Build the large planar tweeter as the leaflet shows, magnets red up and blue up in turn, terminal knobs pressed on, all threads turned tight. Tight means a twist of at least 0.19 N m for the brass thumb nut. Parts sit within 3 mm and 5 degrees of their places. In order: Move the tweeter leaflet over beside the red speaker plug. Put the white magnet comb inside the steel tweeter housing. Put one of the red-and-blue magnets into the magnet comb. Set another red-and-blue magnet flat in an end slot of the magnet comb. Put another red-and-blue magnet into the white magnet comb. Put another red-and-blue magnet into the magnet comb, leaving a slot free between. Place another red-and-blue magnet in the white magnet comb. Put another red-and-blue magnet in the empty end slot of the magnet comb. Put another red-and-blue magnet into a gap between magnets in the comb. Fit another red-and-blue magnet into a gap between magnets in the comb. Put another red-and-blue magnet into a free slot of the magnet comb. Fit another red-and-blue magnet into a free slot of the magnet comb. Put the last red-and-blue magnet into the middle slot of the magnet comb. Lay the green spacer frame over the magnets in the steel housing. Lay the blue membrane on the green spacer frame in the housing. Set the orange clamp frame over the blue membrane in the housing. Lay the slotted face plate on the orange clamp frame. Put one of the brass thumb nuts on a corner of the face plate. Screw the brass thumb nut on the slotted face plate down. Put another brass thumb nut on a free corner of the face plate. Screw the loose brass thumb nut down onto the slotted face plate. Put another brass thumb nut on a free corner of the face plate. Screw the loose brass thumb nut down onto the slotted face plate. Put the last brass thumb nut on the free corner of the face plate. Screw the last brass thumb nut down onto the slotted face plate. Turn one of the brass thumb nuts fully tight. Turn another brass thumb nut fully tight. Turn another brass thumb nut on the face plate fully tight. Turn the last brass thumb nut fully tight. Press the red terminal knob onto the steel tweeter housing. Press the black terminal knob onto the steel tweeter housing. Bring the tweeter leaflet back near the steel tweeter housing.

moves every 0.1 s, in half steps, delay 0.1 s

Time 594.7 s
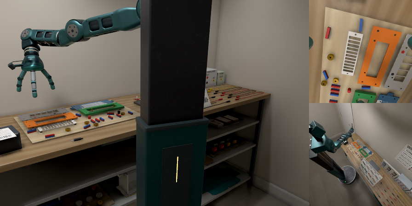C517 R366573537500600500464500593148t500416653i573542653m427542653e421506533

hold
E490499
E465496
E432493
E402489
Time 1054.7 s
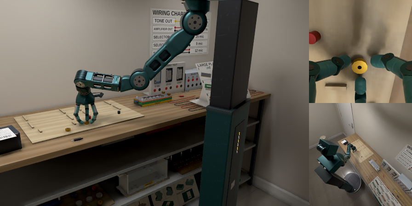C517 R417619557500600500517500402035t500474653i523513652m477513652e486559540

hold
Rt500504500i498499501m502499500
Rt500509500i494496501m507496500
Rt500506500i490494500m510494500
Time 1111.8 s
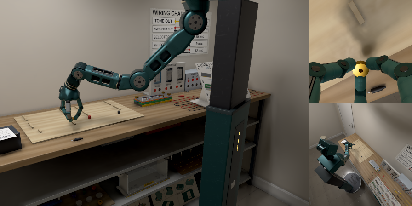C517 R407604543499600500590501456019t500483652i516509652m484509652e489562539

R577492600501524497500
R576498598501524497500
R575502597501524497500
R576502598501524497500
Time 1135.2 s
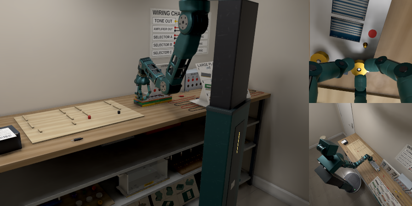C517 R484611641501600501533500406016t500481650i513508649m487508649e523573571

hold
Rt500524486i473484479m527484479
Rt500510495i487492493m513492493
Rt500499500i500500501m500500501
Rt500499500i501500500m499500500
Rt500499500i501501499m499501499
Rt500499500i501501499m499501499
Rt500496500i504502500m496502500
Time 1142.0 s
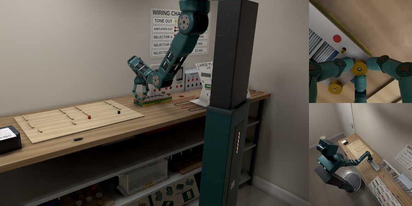C517 R484610642500600499455499411022t500479651i516509651m485509651e516569575

R500502500501396502500t500512495i484491491m516491491
R502500499501402502500t500523488i471483479m529483479
R501498502503466501500t500527483i465480471m534481471
R502498503501548502500t500527483m532481473
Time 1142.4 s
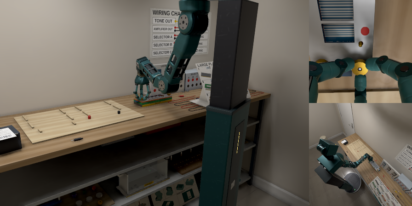C517 R484611642500600500523500403017t500481650i514508650m487508650e522573572

R499498503500594500500i468481473
R499498503500606500500
R501498504500608500500
R502498503500608500500t500523486i472483478m528484478
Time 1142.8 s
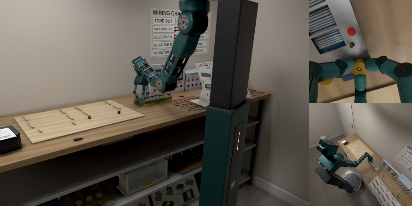C517 R484611642499600500459500409016t500481650i514508650m487507650e515568576

R501498502500606500500t500510496i487492493m513493493
R503498501499600498500t500499500i500500501m501500500
R503498501499536498500t500499500i501500500m499500500
R503500501499452498500
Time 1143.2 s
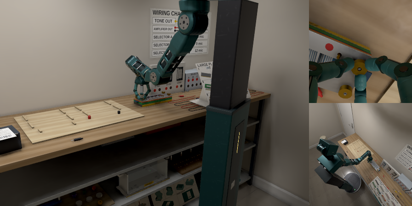C517 R484610642499600500409499458020t500480651i515509651m486508651e509562583

R503500498499406498500
R503500498502396499500
R503500501503394501500i497499499m502499499
R500500500500394500500t500499501i499499500m501500500
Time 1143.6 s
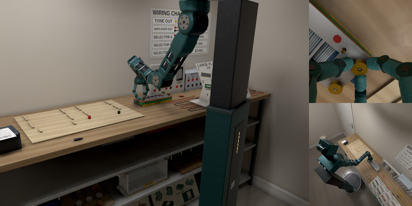C517 R484610642500600500454500411022t500479650i516509651m484509651e516569575

R502500499500394500500t500511495i484491491m516491491
R503500501501398502500t500523488i471483479m529483479
R502498503503430501500t500528483i466480471m534481472
R501498504503472501500
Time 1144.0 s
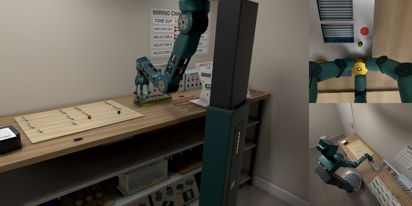C517 R484611641501600499526499404017t500481650i514508650m487507650e523573572

R499498506501494502500i468481473
Rm531482473
R501500502500500500500
hold
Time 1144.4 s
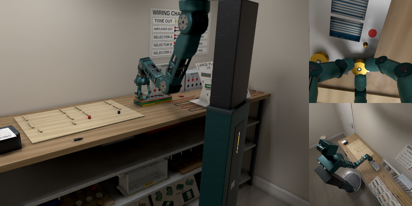C517 R484611641501600500532500405016t500481650i514508650m487507649e523573572

hold
hold
R500500500
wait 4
Rt500516492i481488488m519489488
Rt500502499i498499499m502499499
Rt500499500i501500500m499500500
Rt500499500
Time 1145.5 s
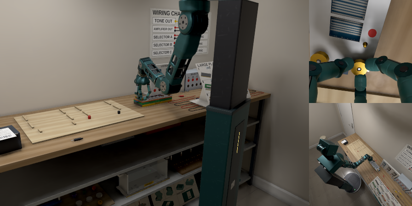C517 R484611641501600500532500405020t500479651i515509651m486508650e523573571

Rt500498500i501500500m499500500
Rt500498500i501501500m499501500
Rt500494501i507504501m492504501
Rt500494501i509505501m490506501
Rt500496501i507504501m492505501
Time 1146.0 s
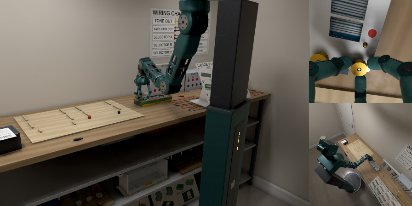C517 R484611641501600500532500405033t500473651i521512651m479512651e523573571

Rm496502501
Rt500503501i497498501m502499501
R499498503i497498501
R499498506501500502500t500504500
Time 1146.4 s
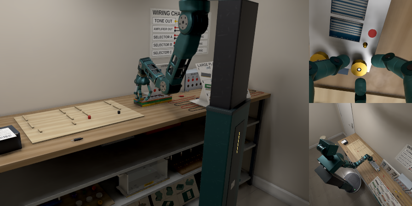C517 R484611642501600500532500405035t500474652i522513653m477513652e523573572

Rt500506498i492495497m508495497
Rt500501500i499499500m501499500
Rt500505499i493496497m506496498
Rt500512495i485491492m514492493
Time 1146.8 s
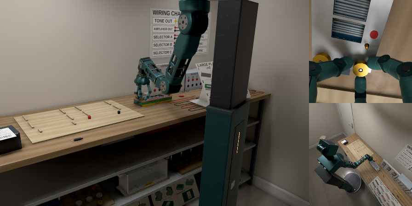C517 R484610642500600501532501405025t500478652i518510651m482511651e523573572

Rt500523488i472484481m527484482
Rt500524486i468482476m530483477
Rt500518491i476486484m523487485
R498496501500520500500t500521488i473485481m525485482
R498498501500560500500t500524485i470483476m528484478
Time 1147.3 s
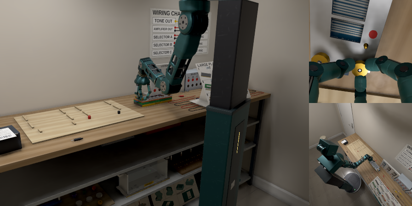C517 R484611642500600500531500405017t500482650i514508650m486508650e523573572

R498498501500592500500i470483477
R498498501500604500500t500527483i468481473m531482474
R498498501500604500500
R498496501500604500500
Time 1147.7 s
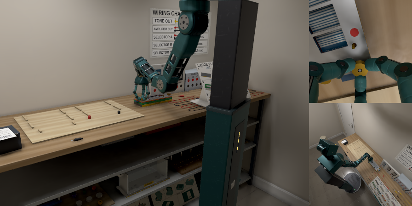C517 R484611642499600500465500406017t500483650i514508650m486508649e516569575

R498496501500604500500t500515492i480488487m519489488
R498496501499604498500t500502499i498499499m502499499
R501496502499566498500t500499500i501500500m499500500
R501498502499484498500
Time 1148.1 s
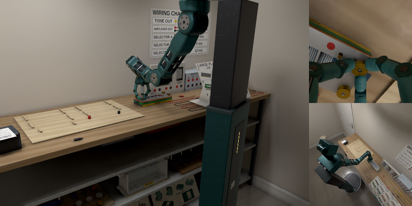C517 R484611642500600501411500455019t500481650i515509651m485509650e509562583

R500498500500420500500
R501500497500398500500
R502500499500396500500i497498499
R500500500500396500500t500502499i497498499
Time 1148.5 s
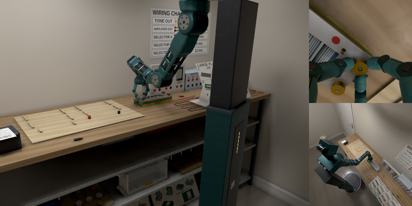C517 R484610642500600500448500415022t500480651i517510651m484509650e516569576

R500502500500396500500t500506498i490494496m508495497
R502502499500396500500t500518492i476486485m523487486
R503500501501436502500t500527484i465480471m533481473
R501500502501518502500
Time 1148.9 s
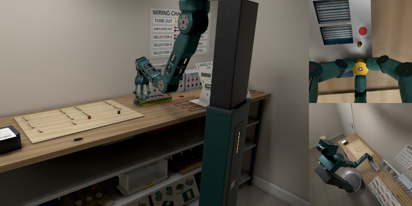C517 R484610642500600500520500402017t500482650i515509650m486508649e522573572

R499500503500580500500t500527483i467481472m531482474
R499500503500604500500i468482474m531482475
R501500502500606500500i468482473
R501500502500606500500
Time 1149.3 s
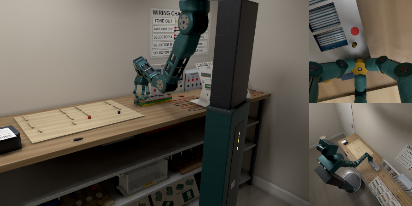C517 R484611642499600500466500406016t500482650i514508650m487508649e516569575

R501500502499608498500t500516492i480489487m518489488
R501500502499606498500t500502499i498499499m502499499
R503500501499566498500t500499500i501500500m499500500
R503500501499482498500
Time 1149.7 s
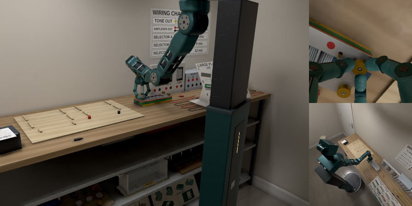C517 R484610642500600501410500456019t500481650i516509651m485508650e509562583

R502500499498420501500
R502500499500398500500
R502500499500394500500
R500500500500394500500i497498499m502499499
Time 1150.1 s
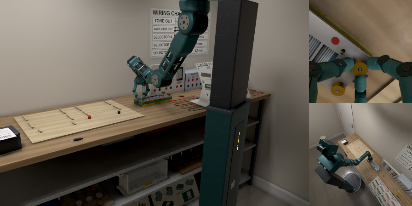C517 R484611642500600500448500415022t500480651i517510651m484509650e515569576

R500500500501396502500t500507498i490494496m509495497
R502500499501396502500t500518491i476486485m523487486
R501500502503436501500t500528483i465480471m533481473
R501500502501518502500
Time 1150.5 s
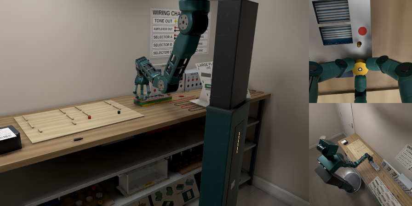C517 R484611642500600500520500402017t500481650i514508650m486508650e522573572

R499498503501580502500i468481473m531482474
R499498503500602500500
R499498503500606500500
R501498502500606500500
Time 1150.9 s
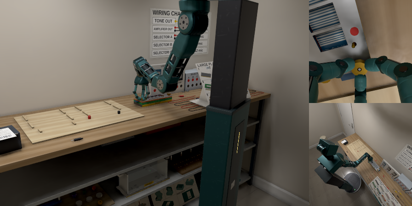C517 R484611642500600500466500406016t500482650i514508650m487508649e516569575

R501498502500606500500t500516492i481489488m519489488
R501498502499606498500t500502499i498499499m502499499
R503498501499566498500t500499500i501500500m499500500
R503500501499484498500
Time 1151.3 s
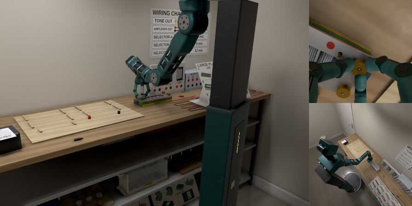C517 R484611642500600501410500456019t500480651i515509651m486508650e509562583

R502500499500420500500
R502500499500398500500
R502500499500394500500
R501500502500394500500i497498499m502499499
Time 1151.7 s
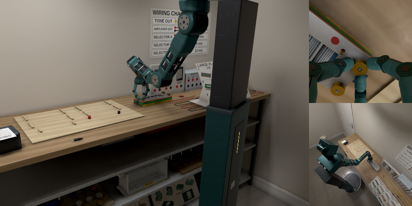C517 R484611642500600500447500415022t500479651i517510651m484509650e515569576

R500500500500394500500t500507498i490494496m509495496
R502500499501396502500t500518491i476486484m523487485
R501500502501436502500t500527483i465480471m534480472
R501500502501518502500m533481473
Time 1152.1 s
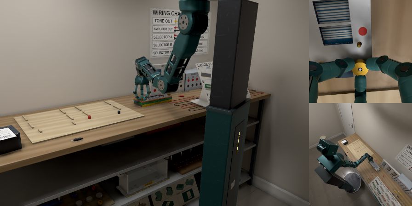C517 R484611642501600500520500402017t500482650i514508650m486508650e522573572

R499498503501580502500i467481473
R499498503500602500500
R499498503500606500500
R501498502500606500500
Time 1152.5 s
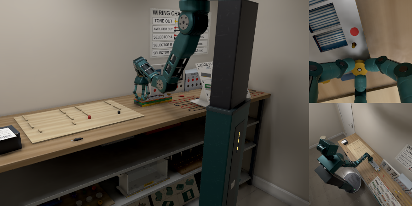C517 R484611642500600500466500406016t500482650i514508650m487508649e516569575

R501498502500606500500t500516492i480489487m519489488
R501498502500606500500t500502499i498499499m502499499
R501498502499566498500t500499500i501500500m499500500
R503500501499484498500
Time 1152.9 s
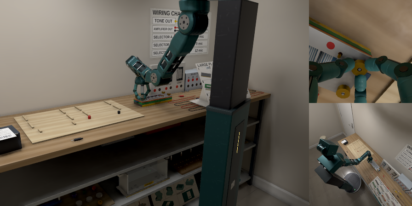C517 R484611642499600501411500455019t500481650i515509651m485509650e509562583

R502500499500422500500
R502500499500400500500
R502500499500394500500i497498499m502499499
R500500500500394500500
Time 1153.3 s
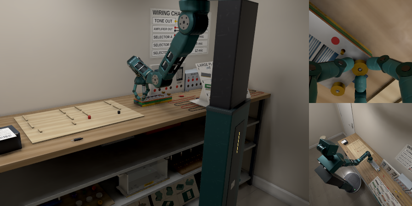C517 R484611642500600500447500415022t500480650i517510651m484509650e516569576

R500500500500396500500t500506498i490494495m509495496
R502500499501396502500t500518492i476486485m523487486
R501500502501416502500t500527484i465480471m534480473
R501500502501458502500m533481473
